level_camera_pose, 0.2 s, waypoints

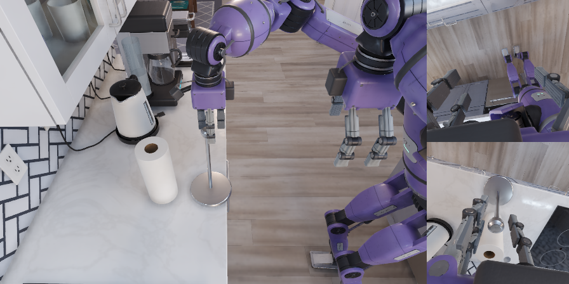R -26 543 572, 0 100 0, -1 0 -100, 47. L 242 408 397, 0 100 0, 2 0 100, 128. Camera 828, -3 72 69, 100 4 0
R493636393500600500499500400047 L560602349500600500502500600128

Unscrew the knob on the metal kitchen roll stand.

R493636391500600500453500412047
